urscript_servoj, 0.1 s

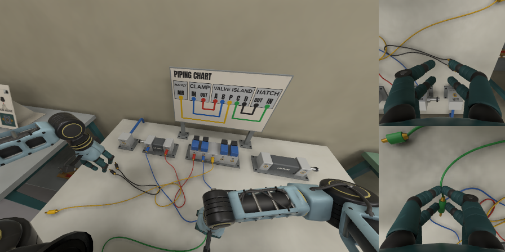R joints 61 27 -99 131 56 -91 23, 230 -32 54, -1 1 -100, 12 99 0, 0, tips 19 -6 132, 19 6 132, -19 12 130, -19 -12 130. L joints 69 102 -78 125 88 -80 -67, 331 421 155, 0 0 -100, 0 100 0, 23, tips 19 20 131, 19 -20 131, -19 -20 131, -19 19 131. Torso joints 774. Base. Head 11 43. Camera 133 18 630, 72 14 -68, 19 -98 0
servoj([1.0673, 0.4647, -1.7292, 2.2917, 0.9834, -1.5836, 0.4032]) # right
rq_move(255) # right
set_thumb([0.019, -0.006, 0.132]) # right
set_index([0.019, 0.006, 0.132]) # right
set_middle([-0.019, 0.012, 0.130]) # right
set_ring([-0.019, -0.012, 0.130]) # right
servoj([1.1987, 1.7879, -1.3616, 2.1806, 1.5398, -1.3978, -1.1630]) # left
rq_move(202) # left
set_thumb([0.019, 0.020, 0.131]) # left
set_index([0.019, -0.020, 0.131]) # left
set_middle([-0.019, -0.020, 0.131]) # left
set_ring([-0.019, 0.019, 0.131]) # left
set_torso([0.774])
set_base([0.000, 0.000, 0.0000])
set_head([0.1908, 0.7512])

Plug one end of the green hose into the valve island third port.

servoj([1.1506, 0.5549, -1.6461, 2.2043, 1.1126, -1.5430, 0.1384]) # right
set_thumb([0.019, 0.022, 0.112]) # right
set_index([0.019, -0.032, 0.101]) # right
set_middle([-0.019, -0.024, 0.105]) # right
set_ring([-0.019, 0.023, 0.105]) # right
servoj([1.1984, 1.7862, -1.3615, 2.1796, 1.5393, -1.3984, -1.1623]) # left
rq_move(203) # left
set_ring([-0.019, 0.020, 0.131]) # left
